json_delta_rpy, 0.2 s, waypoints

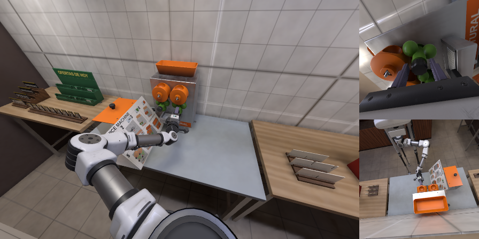R 869 195 228, 100 10 2, 1 12 -99, 53. Base. Camera 252 21 715, 74 19 -65, 24 -97 0

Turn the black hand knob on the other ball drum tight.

{"arm": {"position": {"x": -3.6, "y": 3.2, "z": -1.0}, "rotation": {"roll": -6.7, "pitch": 0.8, "yaw": -6.1}}, "base": {"forward": -0.2, "left": 0.0, "turn_left": 0.0}}
